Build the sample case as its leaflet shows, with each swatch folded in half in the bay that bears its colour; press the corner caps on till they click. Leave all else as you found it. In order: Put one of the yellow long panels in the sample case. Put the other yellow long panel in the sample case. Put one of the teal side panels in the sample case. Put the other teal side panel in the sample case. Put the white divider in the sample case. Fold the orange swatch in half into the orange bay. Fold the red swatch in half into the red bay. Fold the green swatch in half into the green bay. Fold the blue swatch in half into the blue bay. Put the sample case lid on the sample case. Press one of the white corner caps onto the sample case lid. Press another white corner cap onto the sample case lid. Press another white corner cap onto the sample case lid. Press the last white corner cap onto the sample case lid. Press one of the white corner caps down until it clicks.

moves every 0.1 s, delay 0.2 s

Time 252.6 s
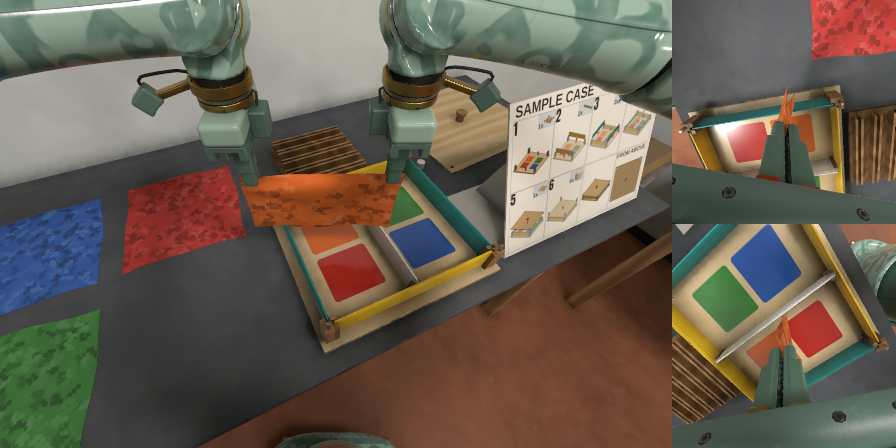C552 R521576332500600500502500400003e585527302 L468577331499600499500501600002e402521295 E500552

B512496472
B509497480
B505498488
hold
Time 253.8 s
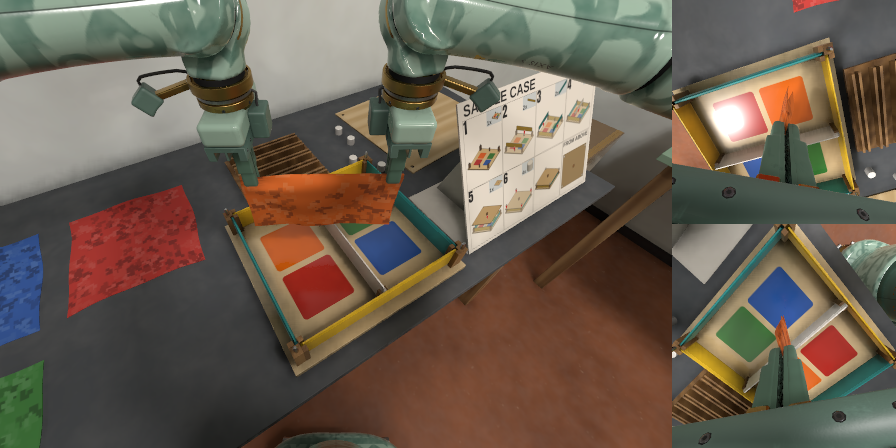C552 R521576332500600501502501400003e587527301 L468577331499600499500501600002e403521298 E500552

hold
hold
hold
hold
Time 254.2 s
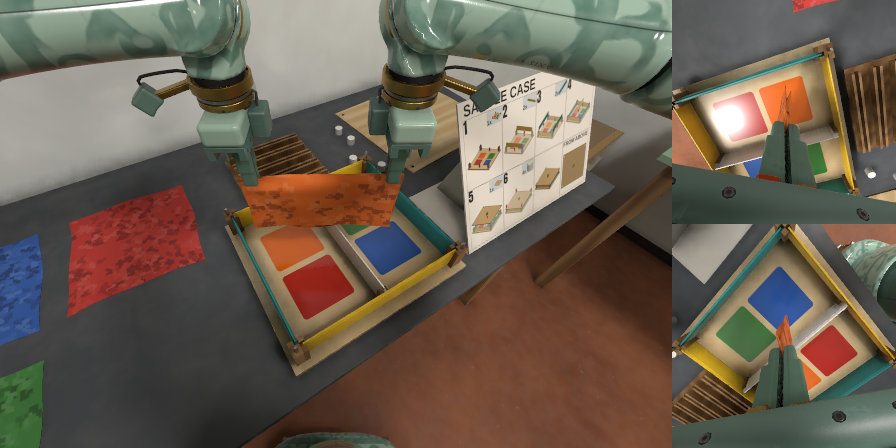C552 R521576332500600501502501400003e587527301 L468577331499600499500501600002e403521298 E500552

hold
hold
hold
hold
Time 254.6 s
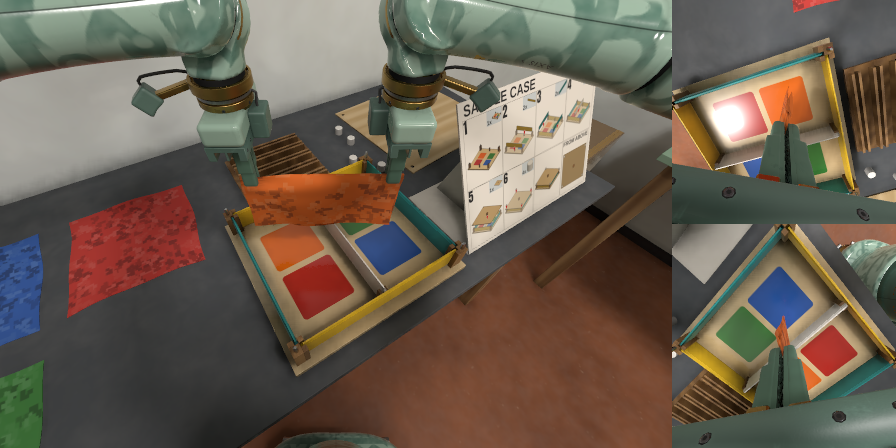C552 R521576332500600501502501400003e587527301 L468577331499600499500501600002e403521298 E500552

hold
R501500497500503500500 L501500502500503500500
R502500495500506500500 L502500505500506500500
R503499493500509500500 L504500509500509500500
R503499490500512500500 L506499512500512500500
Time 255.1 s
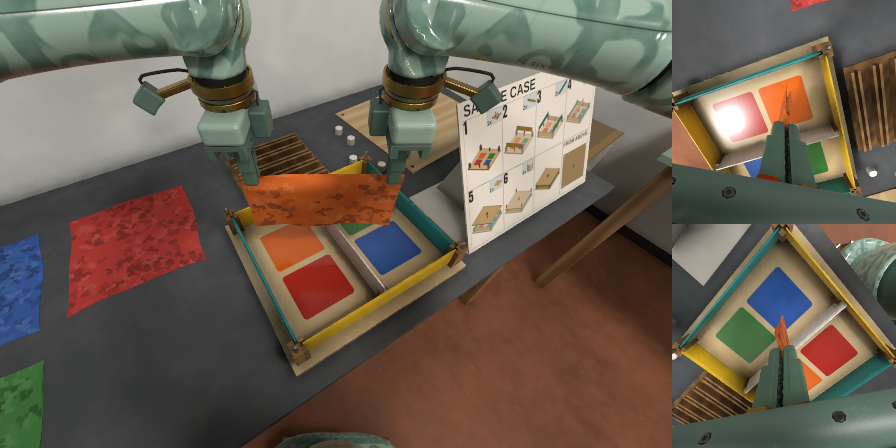C552 R521576331500600501499501400003e587527301 L468577332499600499503501600002e404522298 E500552

R503499489500514500500 L507499514500514500500
R502500488500514500500 L508500514501514500500
R502500488500514500500 L509501515501515500500
R501500489500514500500 L510500515501515500500
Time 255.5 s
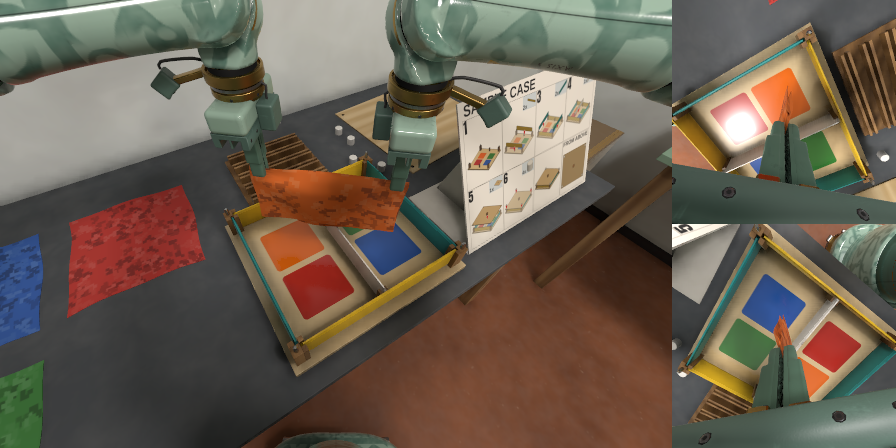C552 R522576327500600501481501402003e589525300 L470577337499600499521501598002e408524300 E500552

R500500489500515500500 L510500514500514500500
R499499489500515500500 L511499513500514500500
R499499489500514500500 L511500513501515500500
R499500490499514500500 L512500513501515499500
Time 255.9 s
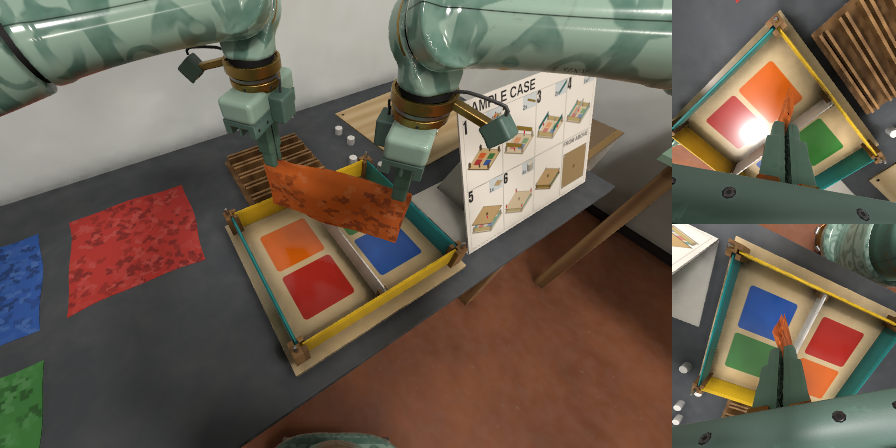C552 R523576322501600501460501408003e591522299 L475578343499600499541501591002e414527303 E500552

R498500491500515500500 L513500513500514499500
R497500490500515500500 L514500513500514500500
R496499490500514500500 L514500512501515500500
R496500491500514500500 L514500511501515500500
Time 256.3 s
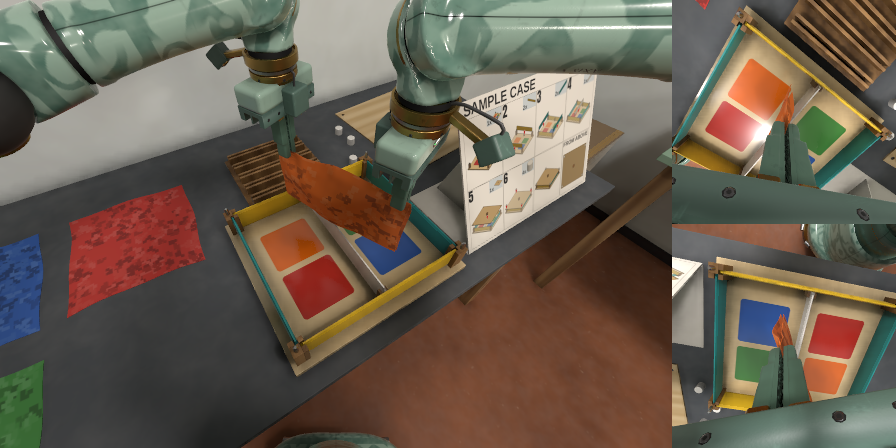C552 R522577318501600501441501419003e591518298 L480578349500600499560501580002e422529305 E500552

R495500492500514501500 L515500511501514500500
R495500493500514501500 L515500510500514500500
R496500493500513500500 L515500509500513500500
R496499494500512500500 L513500508501512500500
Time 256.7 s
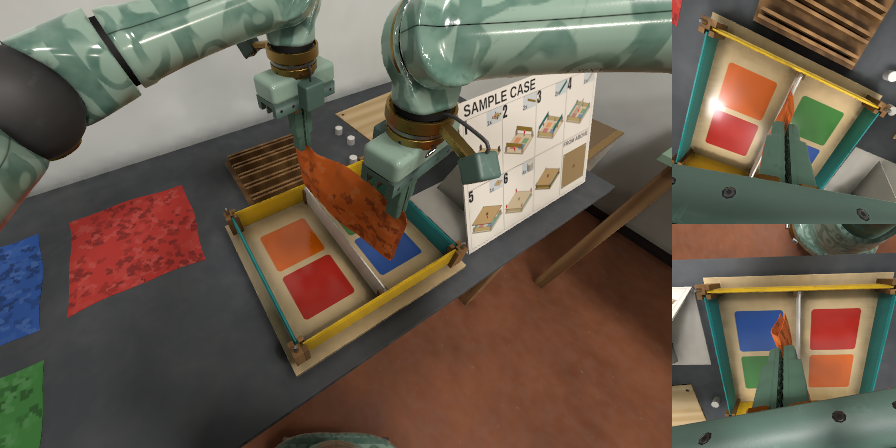C552 R520577315500600501426501433003e590515297 L487578354500600499576501565002e431531307 E500552

R496499496500509500500 L510499506501509500500
R497500497500506500500 L507499503500506500500
L503500501500503500500
R499499499500501500500 L501500500
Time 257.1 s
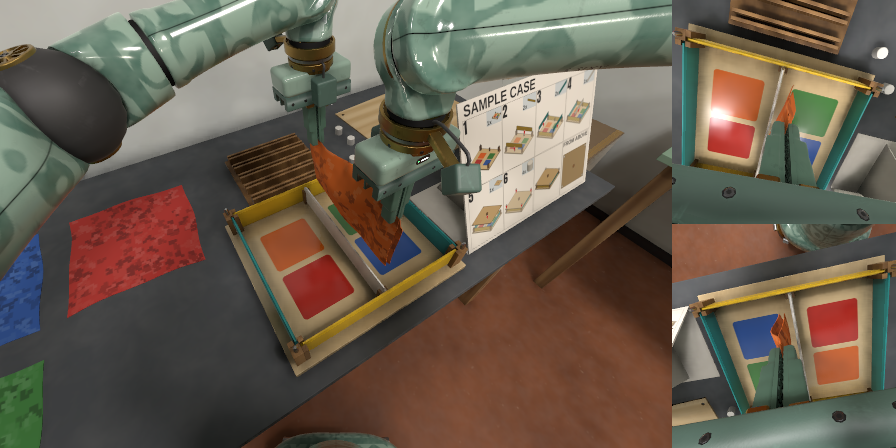C552 R519577313501600501416501446003e589513297 L492578358499600499585501552002e440533307 E500552

hold
hold
hold
hold
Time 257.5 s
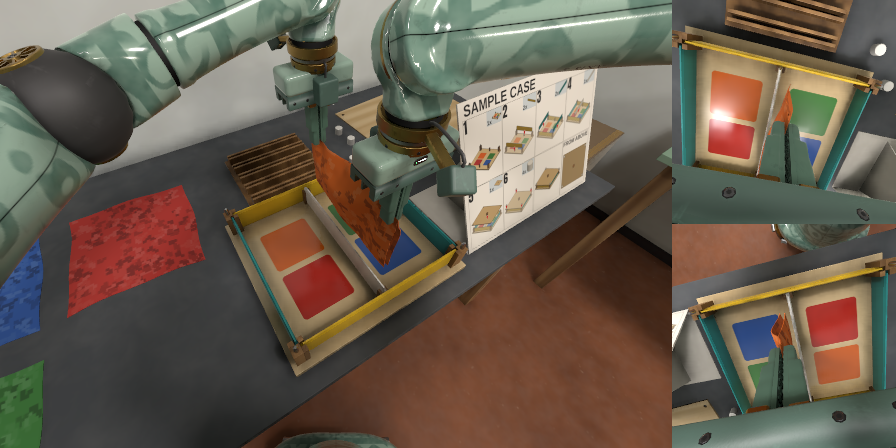C552 R518577313501600500415501447003e588512297 L492578358499600499586501551002e442533307 E500552

hold
hold
hold
hold
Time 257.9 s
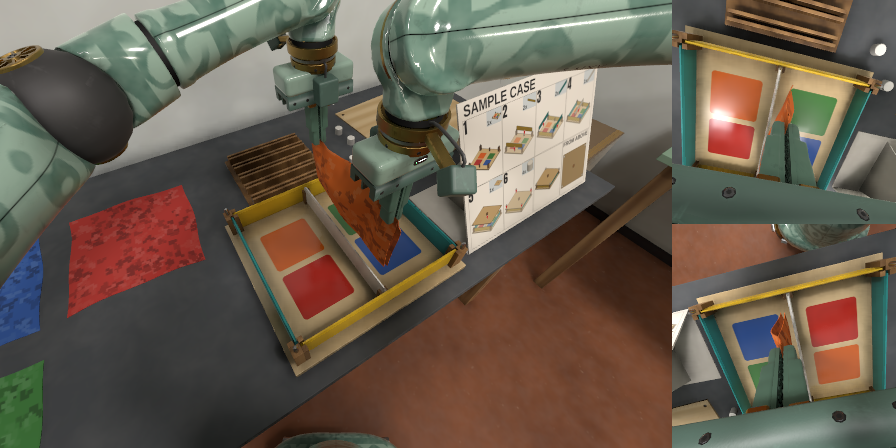C552 R518577313501600500415501447003e588512297 L492578358499600499586501551002e442533307 E500552

hold
R501503500 L500503501
R502507500 L500506502
R504511500500501501500 L501510503
R504514500 L500513503501501500500
R504517500 L500516503
R502518500 L499517502
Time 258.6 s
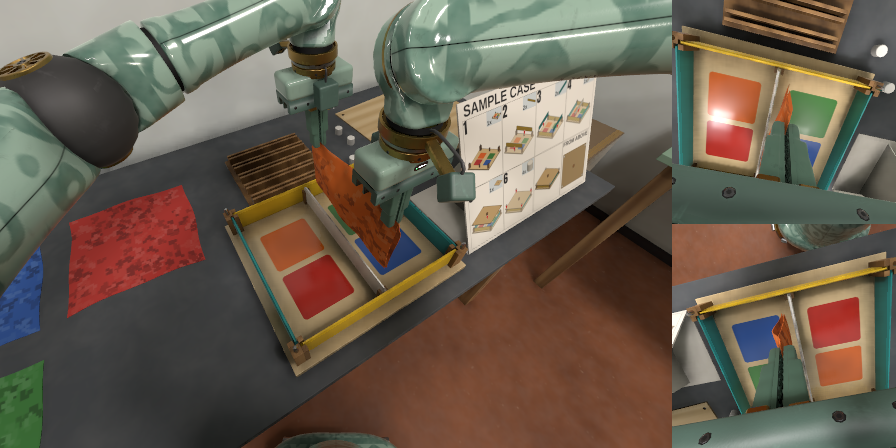C552 R519580313500600500415501447003e589514298 L492581359500600499586501551002e443534307 E500552

R501518499 L499517501
R499517498 L498517499
R495515496e494514505 L494515497501500499500
R491513494500500499500e490510506 L491513494
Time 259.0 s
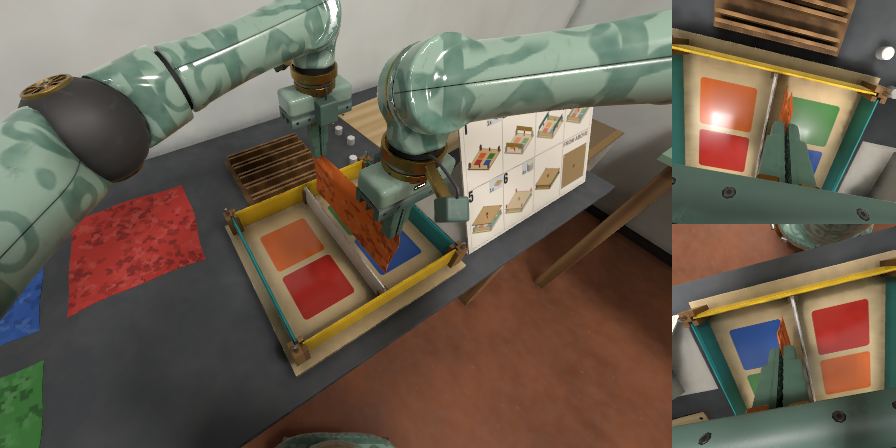C552 R520587313500600500415500448003e590519299 L492588360500600499586501551002e443539307 E500552

R487509492501500498500 L488509492501500498500
R485506491502500498500 L486506491501500498500
R485504490502500498500 L485504490501500498500
R486505490501500498500 L486505491501500498500
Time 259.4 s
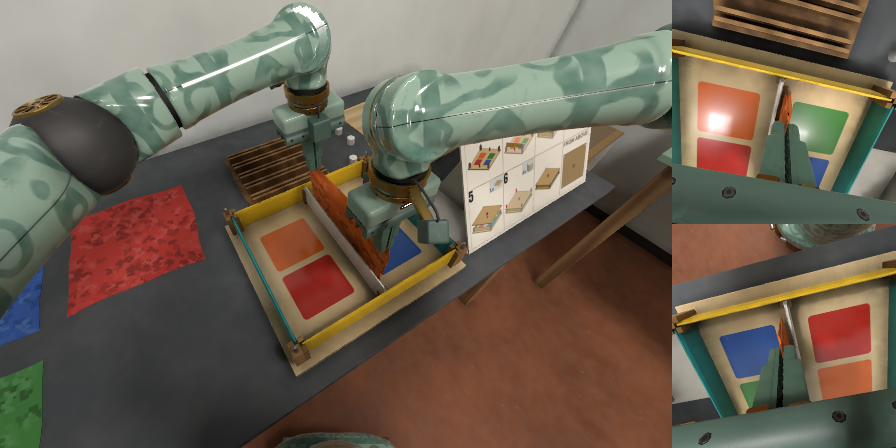C552 R517593311501600501415502448003e586523301 L489594358501600501586498551002e436543307 E500552

R486507491501500498500 L487507491501500498500
R487508491501500498500 L487508491501500498500
R487509492501500498500 L487509492501500498500
R488510492501500498500 L488510492501500498500
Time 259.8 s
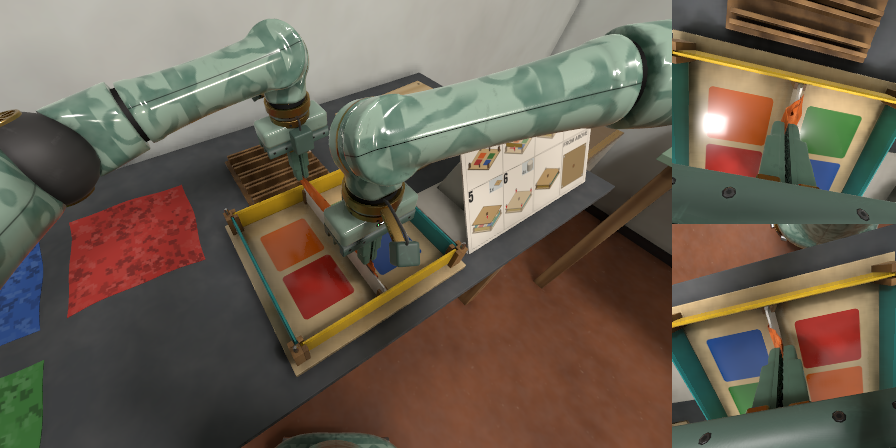C552 R511596307505600503415506447003e578522303 L483597354504600503586495551002e425546306 E500552

R488511492502500498500 L488511492502500498500
R488511492502500498500 L488511493502500497500
R489511492502500498500 L489511493
R490511493501500498500 L489511493501500498500
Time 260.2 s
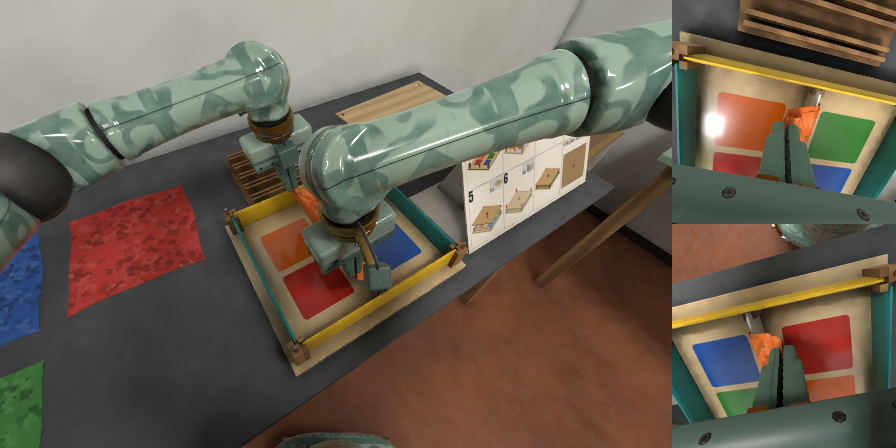C552 R505600304508600505415509448003e570523305 L478601351507600505586491551002e416550303 E500552

R490512493501500498500 L490512493502500498500
R490513493502500498500 L490513493501500497500
R490514493502500498500 L490514494501501497500
R491513494501500498500 L491514494502500498500
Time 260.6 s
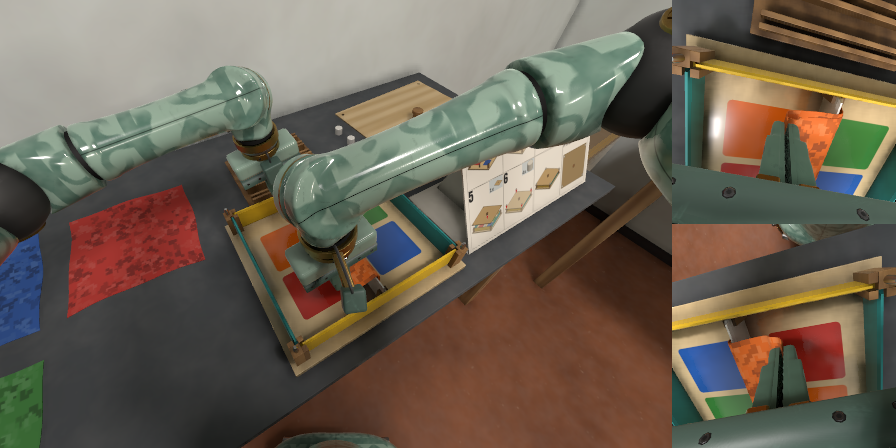C552 R501606301511599507416513448003e562525306 L473606348511599507585487551002e409554300 E500552

R492512494501500498500 L492512495502500498500
R493511495 L493510495
R494508496501500499500 L494508496501500499500
R496505497501500499500 L496506497501500499500
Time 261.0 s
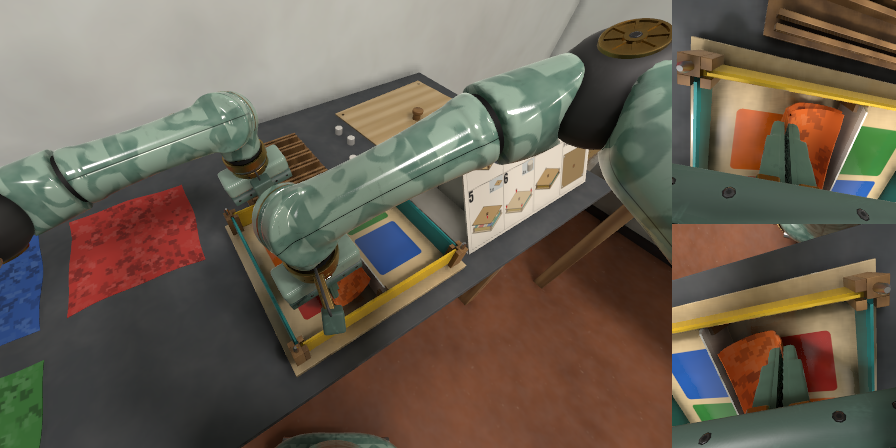C552 R497611299514599509416517448003e554528306 L469612346515599509585483550002e404558296 E500552

R498502498
hold
hold
hold
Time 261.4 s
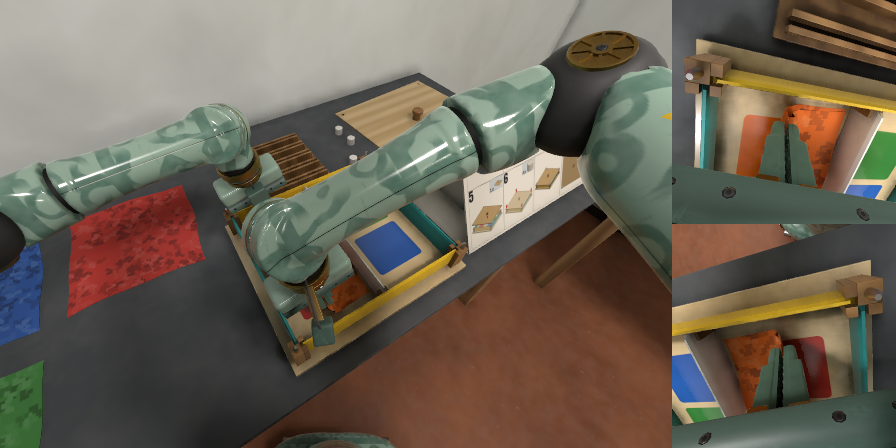C552 R495614298516598510417519448003e551530306 L467615344516598510585481550002e401560294 E500552

hold
hold
hold
hold
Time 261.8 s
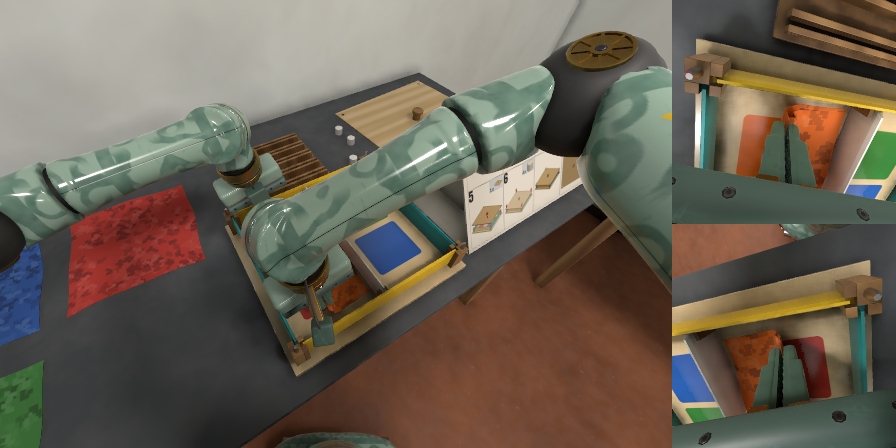C552 R495614298516598510417519448003e551530306 L467615344516598510585481550002e401560294 E500552

R499503498501500499500 L499502499
R497505497501500498500 L497505497501500499500
R494508496501500498500 L494508496501500498500
R493510495501500498500e486510498 L492510495501500497500
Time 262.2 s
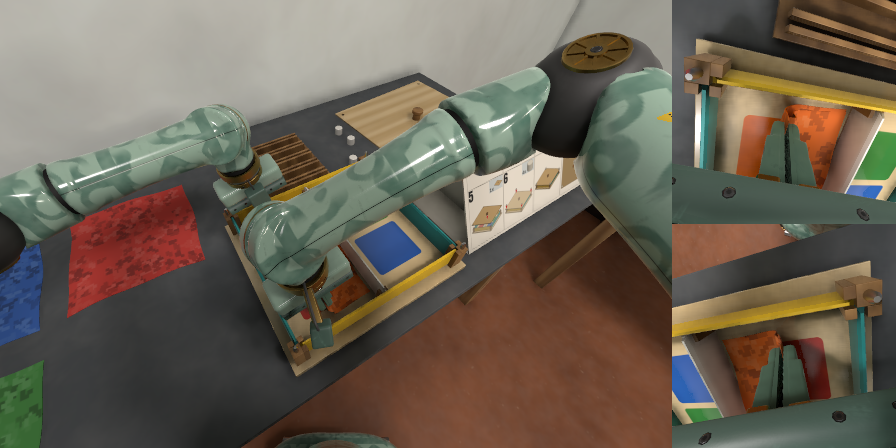C552 R494615297516598511417520448003e550530306 L467616344516598510585481550002e401560294 E500552

R492512494501500497500e485511498 L492512494501500498500
R492512494502500497500 L492511494502500498500
R493511495502500498500 L492511495502500498500
R493510495501500498500 L494509495501500498500
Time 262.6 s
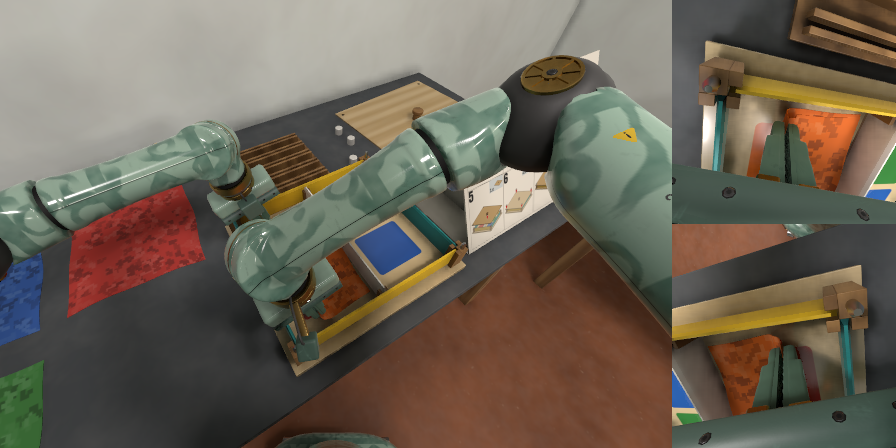C552 R491620295520597512418524448003e544533305 L464620342519597511584478550002e398563290 E500552

R495508496 L495507496
R497505497 L496505498501500499500
L498503499
hold
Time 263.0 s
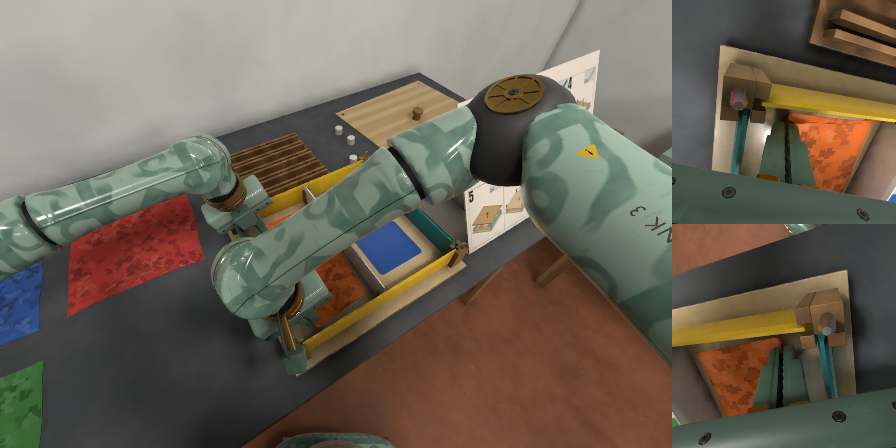C552 R489624294523597513418526449003e538536304 L461624340522597513583475549002e394566287 E500552

R500500500
hold
R500500500501500500513 L500500499499500500513
hold
R498501499
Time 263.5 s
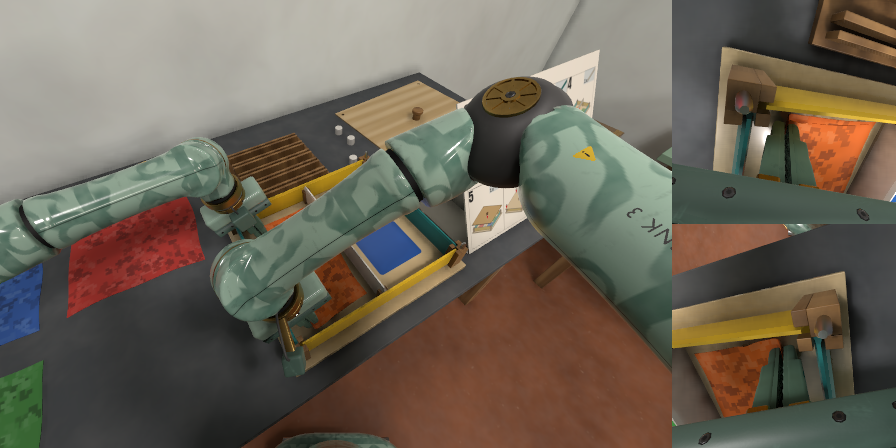C552 R489624294522597513418526449003e538537304 L461624340522597513583474549003e393566286 E500552

hold
hold
hold
R496497498 L497497498500500501500
R495491497499500501500 L496491497
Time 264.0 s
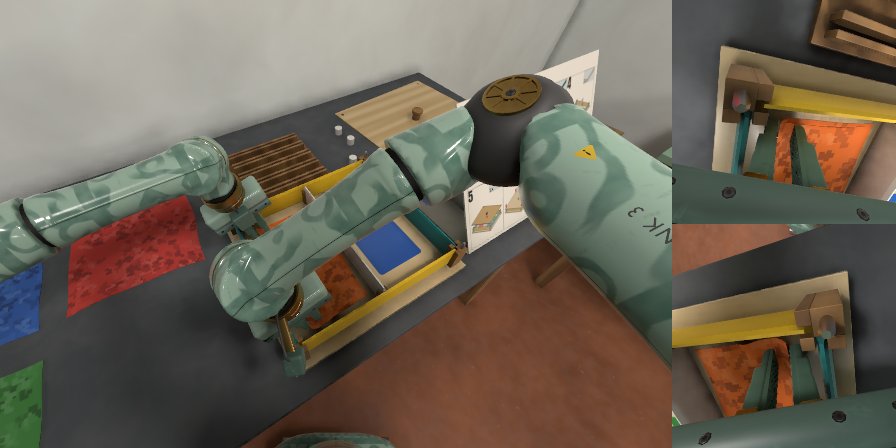C552 R489623294523596514418527449014e537536304 L461624341522597513583474550015e393566286 E500552

R494482497498501502500 L495482496500500501500
R494476497498501503500 L495476496499500502503
R496473498497500505500 L497473497497500505500
R498472499496500507507 L498472498495500507504
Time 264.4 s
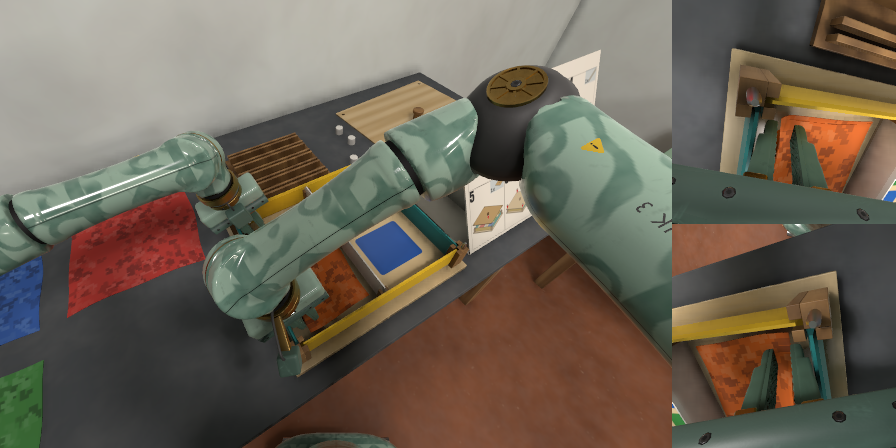C552 R487620293522597512418525449016e538534304 L460621339521597513583475550015e392564286 E500552

R500471500495500508500 L501471499495500508500
R501472500495500508522 L502471500495500508516
R502475500495500508500 L502474501495500508500
R503478501495500507507e525499503 L503478501495500507508
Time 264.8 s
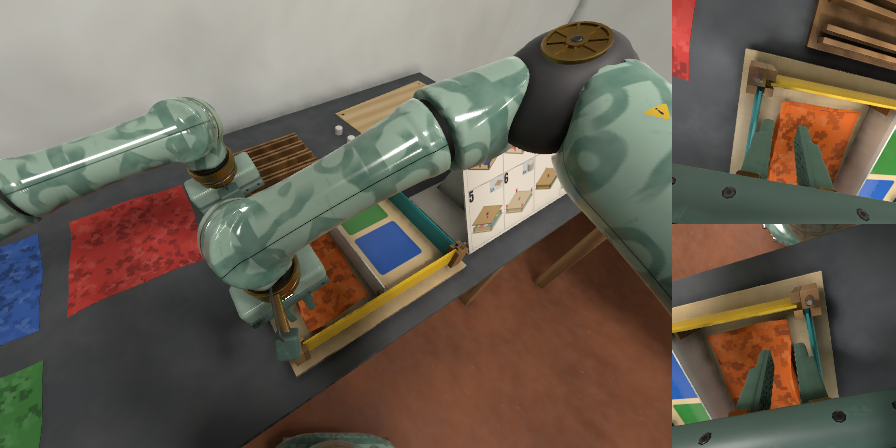C552 R486608292512599507416514448023e545527305 L458609339512599508585486551023e394556290 E500552

R503483502496500505500e520501502 L503483501496500506500
R502488501497500504500e514500501 L502488501497500504500
R501494500e507498500 L501493500499500502500
hold
